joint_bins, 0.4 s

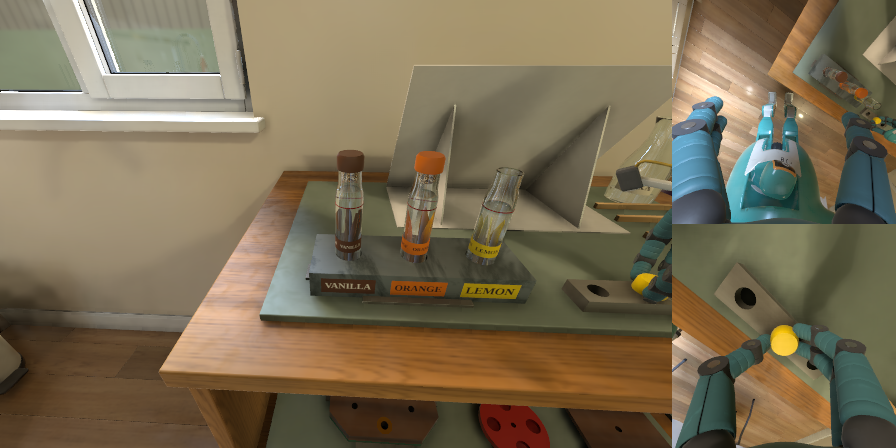R joints 85 114 -121 121 -94 45 -89, 231 -505 48, 0 0 -100, 34 -94 0, 21, tips 0 -21 145, 12 17 146, -12 18 146. L joints 121 32 -68 71 -69 107 -19, 439 -22 427, 1 0 -100, 0 -100 0, 126, tips 0 75 145, 12 -74 147, -12 -74 147. Torso joints 482. Base. Head -27 31. Camera 188 -41 281, 76 -39 -52, -45 -89 0

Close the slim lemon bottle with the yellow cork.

140 139 152 140 142 164 129 13 128 128 128 128 128 128 128 128 128 128 128 128 128 128 128 128 255 128 128 128 128 128 128 128 128 128 128 128 128 128 128 128
